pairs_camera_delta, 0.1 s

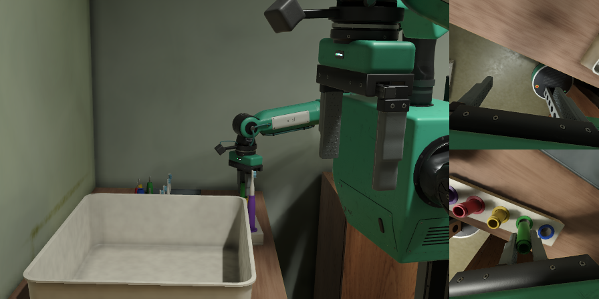R 63 130 1678, -2 97 23, -61 -19 77, 22. L 132 11 543, -2 97 23, -23 -23 95, 110. Base. Camera 606, 2 -97 -23

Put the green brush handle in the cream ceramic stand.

R: position x=-1 y=+19 z=+5 rotation rx=+0.0 ry=+0.0 rz=+0.1 grip=-6 | L: position x=+0 y=+0 z=+0 | base forward=+0 left=+0 turn_left=+0.0
